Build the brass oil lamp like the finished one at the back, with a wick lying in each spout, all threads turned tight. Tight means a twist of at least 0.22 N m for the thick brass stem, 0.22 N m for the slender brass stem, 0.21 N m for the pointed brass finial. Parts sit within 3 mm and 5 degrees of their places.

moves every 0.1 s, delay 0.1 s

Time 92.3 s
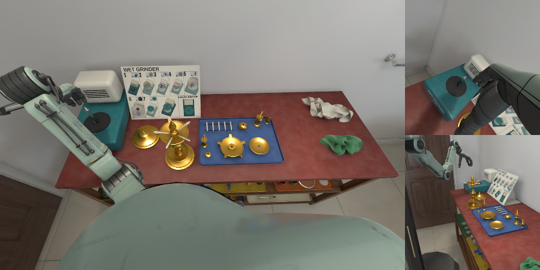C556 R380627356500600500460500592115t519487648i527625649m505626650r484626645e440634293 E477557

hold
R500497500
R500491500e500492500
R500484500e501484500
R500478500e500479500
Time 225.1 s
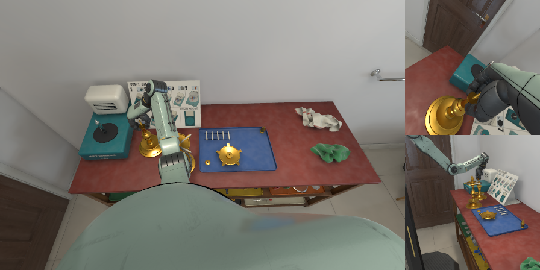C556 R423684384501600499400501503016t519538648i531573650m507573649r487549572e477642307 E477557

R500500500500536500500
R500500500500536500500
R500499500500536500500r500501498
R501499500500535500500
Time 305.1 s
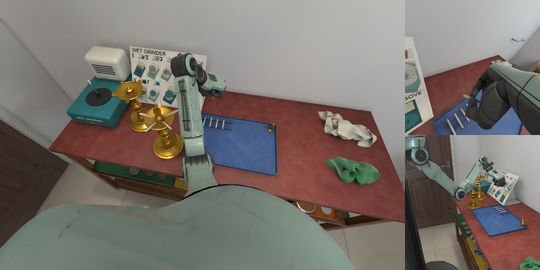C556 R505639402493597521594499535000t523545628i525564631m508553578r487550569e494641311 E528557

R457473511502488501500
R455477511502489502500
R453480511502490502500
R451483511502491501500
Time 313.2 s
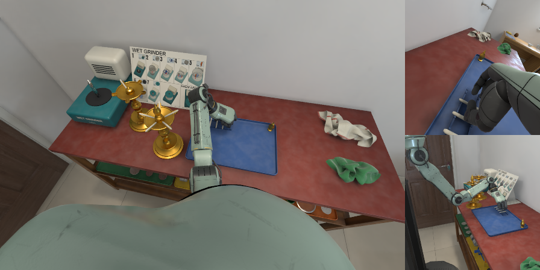C556 R529686395504598520598500481006t522538629i524574631m508553589r487548579e502649301 E528557

R499507501500505500500
R500510501500504500500
R500512500500503500500
R500512500
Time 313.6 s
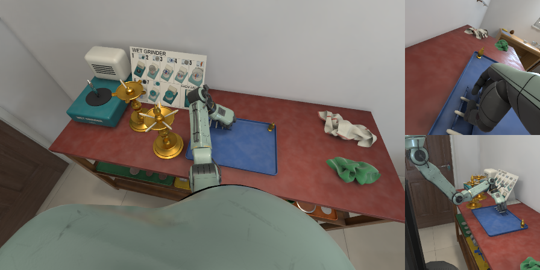C556 R529690395505598520597500475006t522538629i524574631m508553589r487548579e502648302 E528557

R500509500
R500507500
R500505500
hold
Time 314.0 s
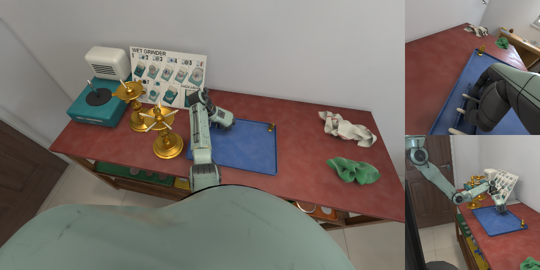C556 R529694395505598520597500474006t522538628i524574631m508553589r487548579e502648302 E528557

hold
Ri500499500
Rt500504501i500495500
Rt500505500
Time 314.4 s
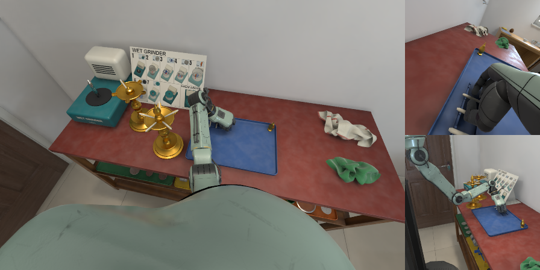C556 R529694395505598520597500474005t523539628i524574631m508553589r487548579e502648302 E528557

Ri501495500
Rt500503500i501494500
Rt500503500
Ri500495499
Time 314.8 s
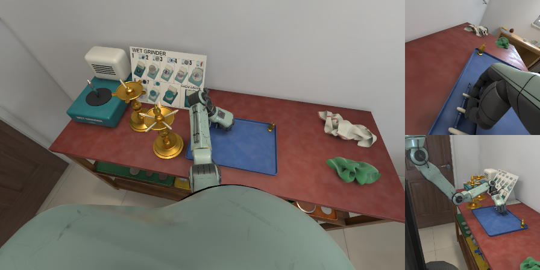C556 R529694395505598520597500474000t523544629i525566631m508553589r487548579e502648302 E528557

Rt500504500i500499500
Rt500504500
R500497500t499500499i500499499
R500494500t500501498i501496498m500500499r500500499
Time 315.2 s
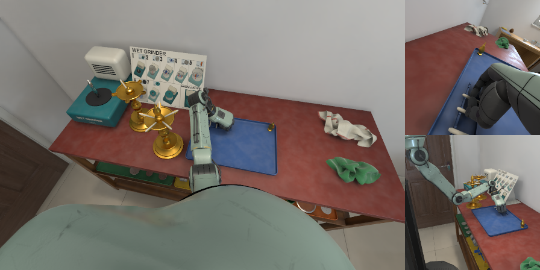C556 R529694395505598520597500474000t523546629i525566632m508553589r487548579e502648302 E528557

R500491500t500502498i501495497m500500496r500500496
R500488500
R500486500m500500496r500500496
R500485500m500500496r500500497
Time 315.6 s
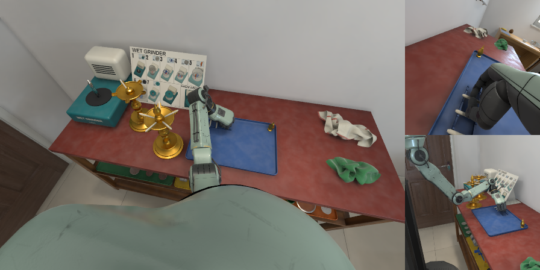C556 R529690395505598520597500474000t522545629i525564631m508553586r487549576e501648303 E528557

R500490500m500500496r500500497
Rm500500496r500500497
hold
Rt501504498m500500497r500501497
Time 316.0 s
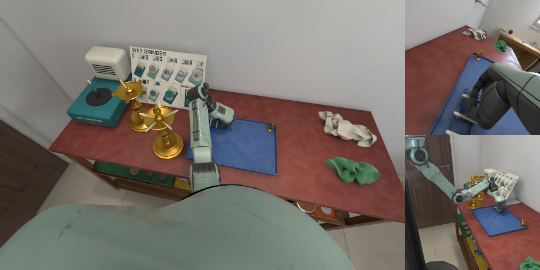C556 R529686395505598520597500474000t522545629i525564631m508553581r487549572e501647303 E528557

R500499501
R498493501500498500500
R496485500500494500500m500500499r500502499
R494477500499491500500
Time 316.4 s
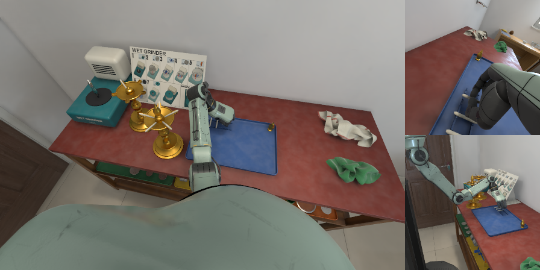C556 R528683395504598520598500478000t523545629i525564631m508553579r487550570e501647303 E528557

R492470501498489500500
R489464503498486500500
R486459504498483500500
R483455505498482500500
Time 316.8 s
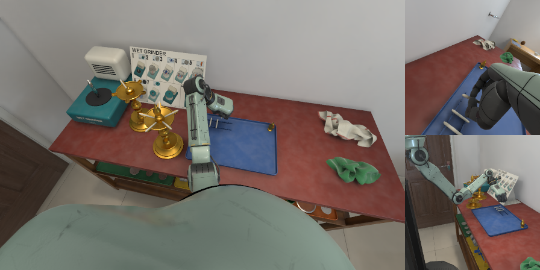C556 R524670396501598518600500496000t523545629i525564631m508553578r487551569e500647303 E528557

R480454507498482500500
R477456510498482500500
R475458513498481500500
R470462516498481499500
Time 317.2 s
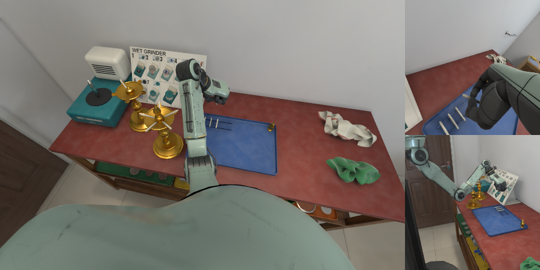C556 R514650400496599515597500524000t523545629i525564631m508553578r487551569e498643308 E528557

R465465518498482499500
R460470518498482500500
R456475518498482500500
R454478515499482499500
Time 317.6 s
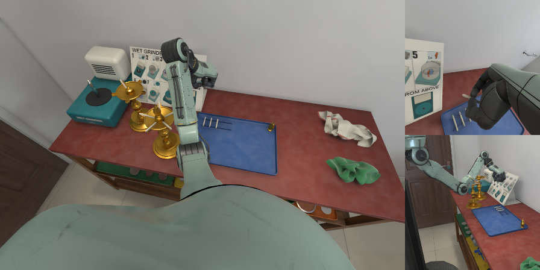C556 R498635407494599510586500551000t523545629i525564631m508553578r487551569e492635317 E528557

R452480511499483499500
R450482507499483500500
R449485503500483500500
R448489498500484499500
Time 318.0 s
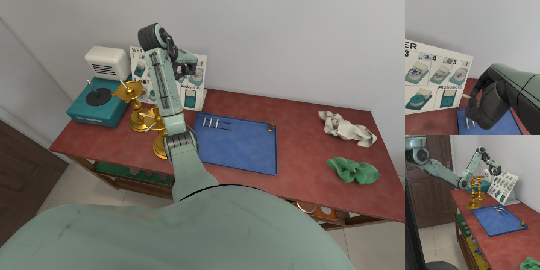C556 R476626412494600506570500572000t523545629i525564631m508553578r487551569e482627321 E528557

R447494494499485499500
R447499490499485499500
R449505486499484499500
R453510484499485500500
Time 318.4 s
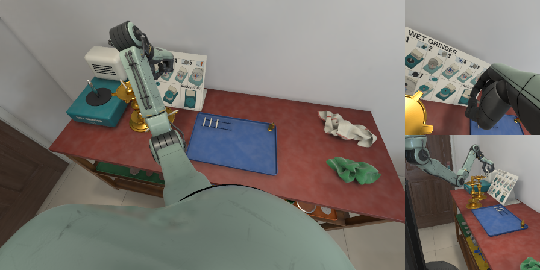C556 R452625408495600503551500586000t523545629i525564631m508553578r487551569e472624320 E528557

R457513485500487500500
R464514487500489499500
R472515490500490499500
R480514494500492500500
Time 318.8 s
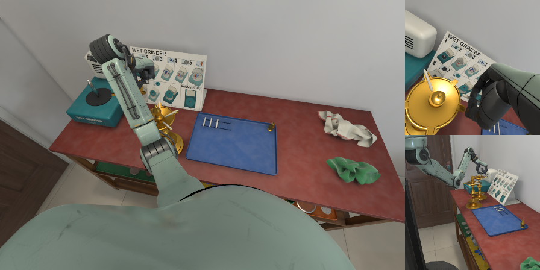C556 R434630402497600502533499594000t523545629i525564631m508553578r487551569e465627314 E528557

R486512497500495501500
R493508498500497501500
R498503499
R500500500500500500500
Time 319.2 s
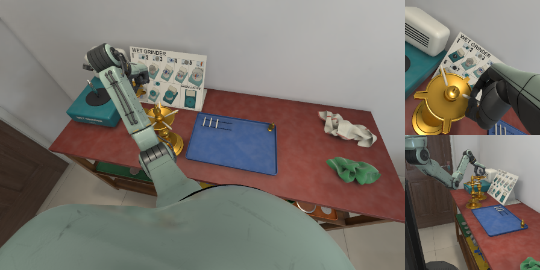C556 R429635400496600502526499597000t523545629i525564631m508553578r487551569e464629311 E528557

hold
hold
R501503501500499500500
R502507501500498500500
R502509501500498500500
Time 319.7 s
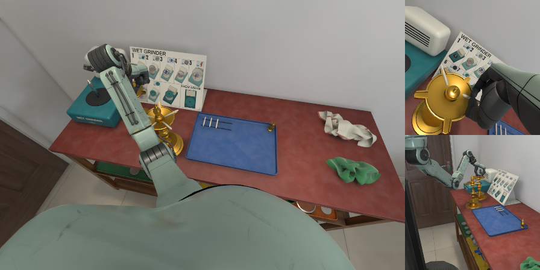C556 R429636401497600501525500597000t523545629i525564631m508553578r487551569e464629311 E528557

R501509501
R500508500
R500506500
R500503500
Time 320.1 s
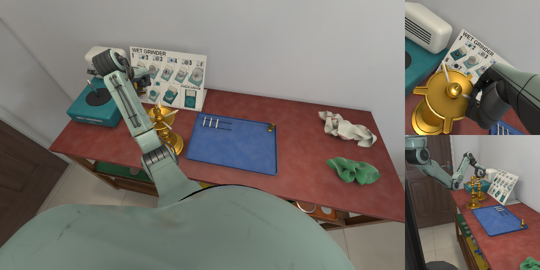C556 R429640401497600501524500597000t523545629i525564631m508553578r487551569e466631310 E528557

hold
hold
Ri500497499
R500499500t500501499i500499499
R500498500t500499500i500501500
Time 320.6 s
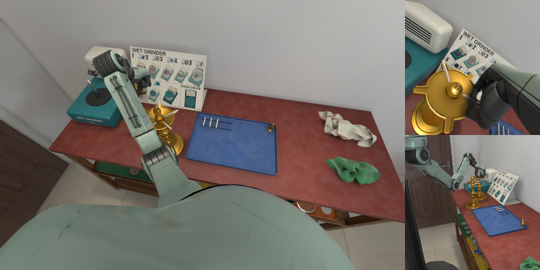C556 R429640401497600501524499597000t523545629i525564631m508553578r487551569e466632309 E528557

R500497500
R500493500t500499500i500501500
R500488500t500498500i500502500m500500501
R500483499t500495500i499507500m500499505r500498505
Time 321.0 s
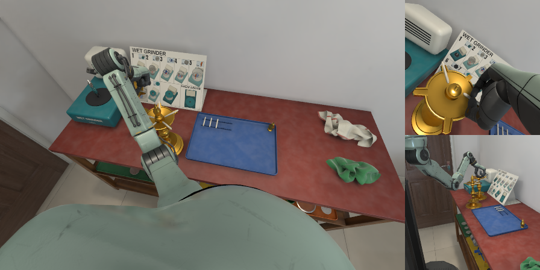C556 R429637401497600501524499597000t523544629i525566631m508553578r487551569e465630310 E528557

R501479499500499500500t500494500i499508500m500500507r500498508
R505473499501494501500t500496500m500500507r500498508
R511468498501490501500m500500506r500499506
R523466495503487502500m500500505
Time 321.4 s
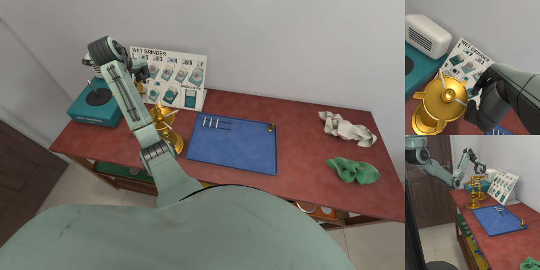C556 R431628401496600502518498598005t522539628i524573631m508553585r487549577e465628313 E528557

R534468492505484502500
R541475490506483501500
R545482490506483501500
R548491491506483500500
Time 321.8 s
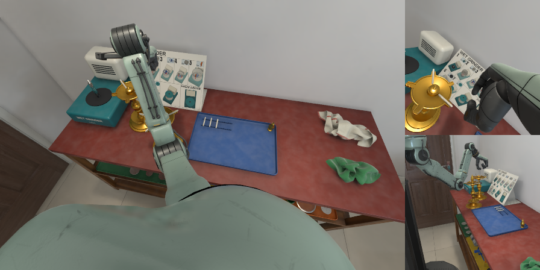C556 R445615397493599509494490599006t522538629i524574631m508553589r487548579e474630316 E528557

R549498491506484499500
R549506492506484498500
R548513493505483497500
R545521495504483496500
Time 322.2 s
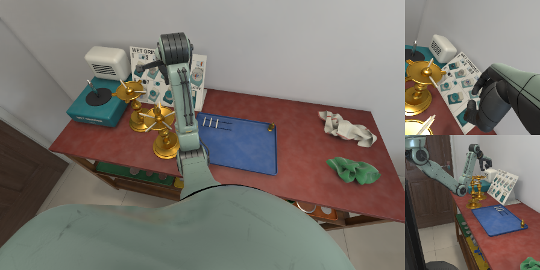C556 R467615394492598517469481593006t522538629i524574631m508553589r487548579e491637314 E528557

R542527496503483496500
R540532497502483496500
R538535499501483495500
R536537501499483495500
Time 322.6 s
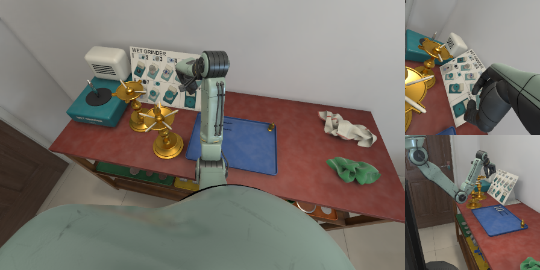C556 R485627393493598520444479580006t522538629i524574631m508553589r487548579e507644308 E528557

R533539502497484496500
R531541502495484496500
R529541503494484496500
R527541503493484497500
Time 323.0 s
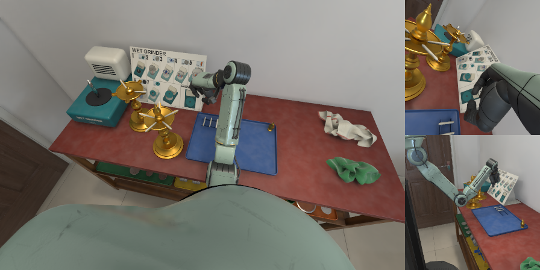C556 R500645393495599514424487564006t522538629i524574631m508553589r487548579e516646304 E528557

R526541503492484497500
R523541504492485498500
R521540504492485499500
R518538503493486499500
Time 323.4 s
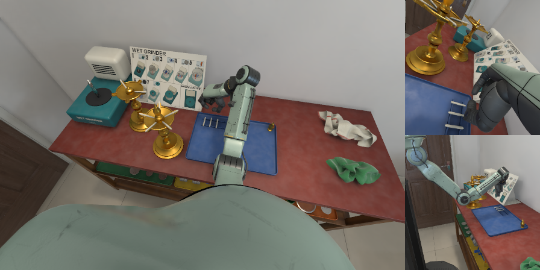C556 R511664394496600500410496544006t522538629i524574631m508553589r487548579e522642308 E528557

R516537503494487499500
R512534501495488500500
R509529501496490500500
R507523500498492499500
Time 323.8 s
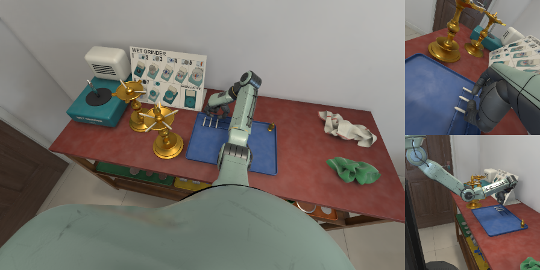C556 R517680394497599490403499526006t522538629i524574631m508553589r487548579e526635315 E528557

R505517500499494499500
R502510500
R500503500500499500500
hold
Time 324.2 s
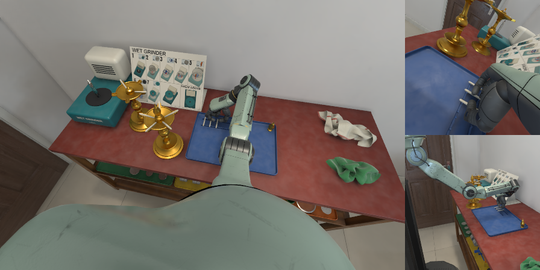C556 R519686394498599488402500518006t522538629i524574631m508553589r487548579e528631318 E528557

hold
R501503500500503500500
R501507500500505500500
R501510499500504500500
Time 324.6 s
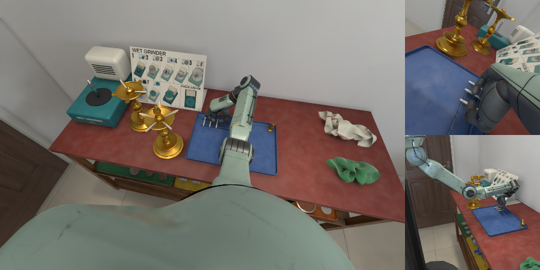C556 R519688394497599488402500522006t522538629i524574631m508553589r487548579e528632317 E528557

R501512499500503500500
R501512500
R500510500
R500507500
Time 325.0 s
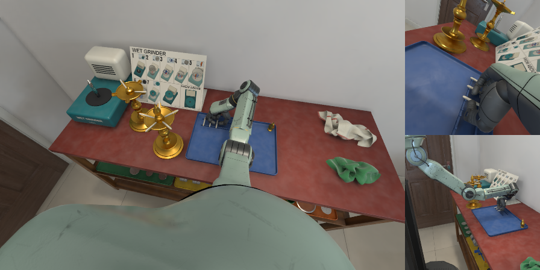C556 R520692394497599488403500525006t522538629i524574631m508553589r487548579e528633316 E528557

R500505500
hold
R500501500
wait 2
Rt500504500i500497500
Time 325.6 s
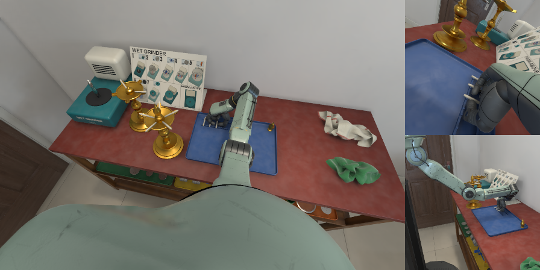C556 R519694394497599488403500525005t522538629i524574631m508553589r487548579e528633317 E528557

Rt500505500i500495500
hold
Rt500503500i501495500
Rt500503500i501495500
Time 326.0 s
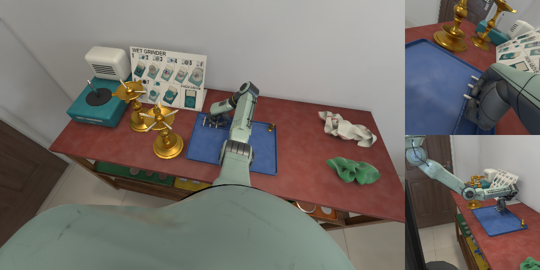C556 R519694395497599488403500525000t523543629i524569631m508553589r487548579e528633317 E528557

Ri501495500
Rt500503500i500495500
Rt500504500i499500500
R500498500t500500499i500499499
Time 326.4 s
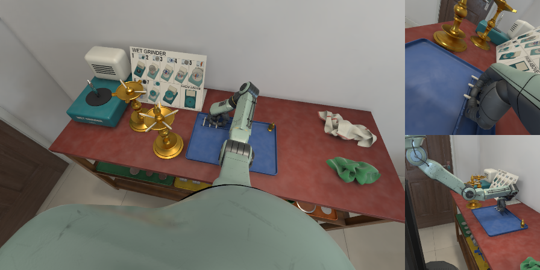C556 R519694394497599488403500525000t522545629i525565632m508553589r487548579e528633317 E528557

R500495500t500502498i501497497m500500498r500500498
R500492500i501495497m500499496r500500496
R500489500t501503498
R500487500m500500496r500500496
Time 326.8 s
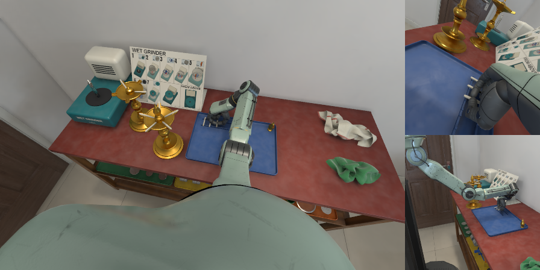C556 R519691394497599488403500525000t522545629i525565630m508552587r487549576e528633316 E528557

R500485500i501497499m500500496r500500497
R500488500t500504498m500500496r500500497
Rm500500496r500501497
hold
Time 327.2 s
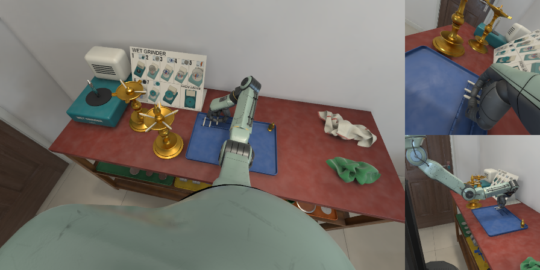C556 R519686394497599488403500525000t523545628i525565631m508552582r487549573e528633316 E528557

R500500500i500496498m500501497r500501498
Rr499501498
R497496500
R492489500
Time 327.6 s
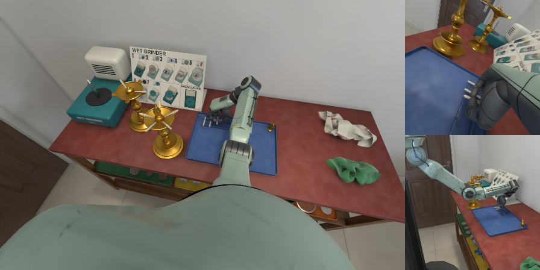C556 R519685394497599488403500525000t522545628i525565631m508553579r486550570e527633316 E528557

R487482501
R483476501500501500500
R477471503
R472467504500501500500
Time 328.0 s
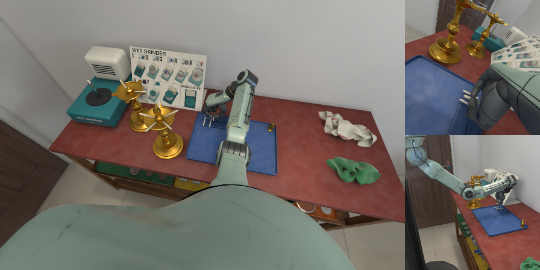C556 R513677395497599488403500526000t522545628i525565631m508553579r486550569e525634316 E528557

R468464506499502500500
R466464508499503500500
R464464509499503501500
R463466509499503501500
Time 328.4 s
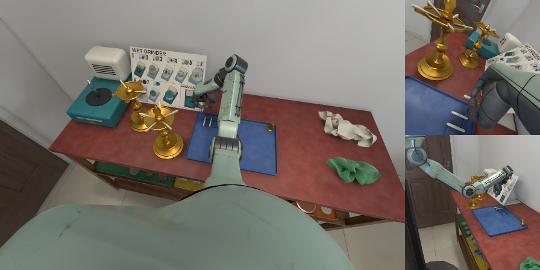C556 R496659398497599488404501529000t522545628i525565631m508553579r486550569e517630321 E528557

R462468509499504501500
R461469509499505501500
R461470507499506501500
R460469506499507501500
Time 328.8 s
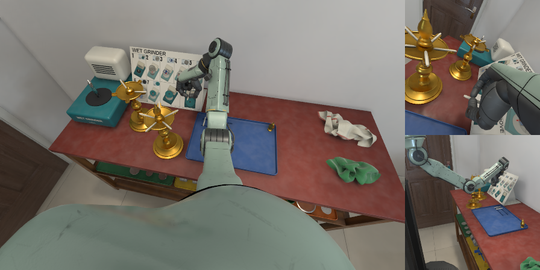C556 R479645402495599486407501536000t522545628i525565631m508553579r486550569e509625326 E528557

R459470504499508501500
R459472503499509501500
R458474502499510501500
R457474501499510501500
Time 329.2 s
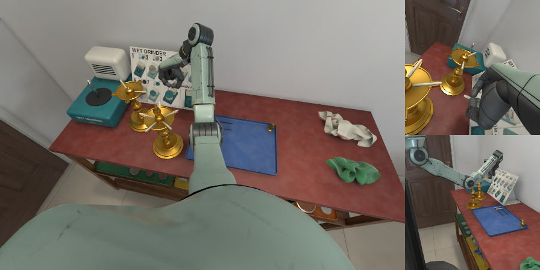C556 R460632403492599485413501549000t522545628i525565631m508553579r486550569e500621329 E528557

R455477499498511502500
R454481497498513502500
R453485496499514502500
R451490495499514502500
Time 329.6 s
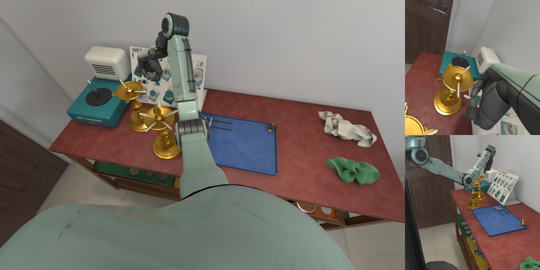C556 R439623403487598484424500565000t522545628i525565631m508553579r486550569e488619328 E528557

R451496493498515502500
R451502492498515502500
R454508492499515503500
R458513492499515503500
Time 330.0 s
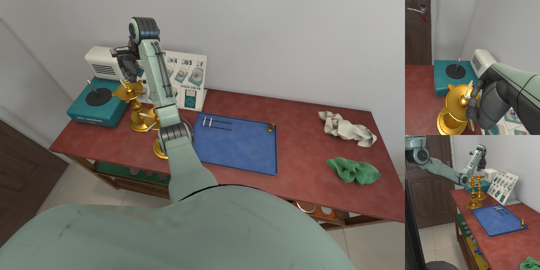C556 R418624399480597485441500580000t522545628i525565631m508553579r486550569e476621323 E528557

R465517493499514502500
R473519495500512502500
R481519497500509502500
R488515498500506501500
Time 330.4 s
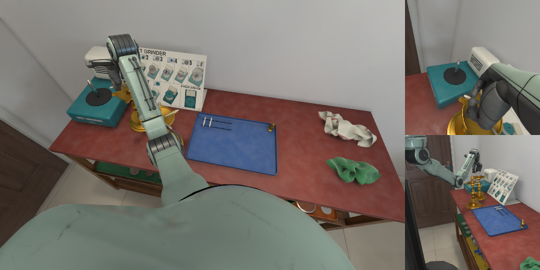C556 R405631397475596487455500589000t522545628i525565631m508553579r486550569e470625318 E528557

R494510499500504501500
hold
R500501500
hold
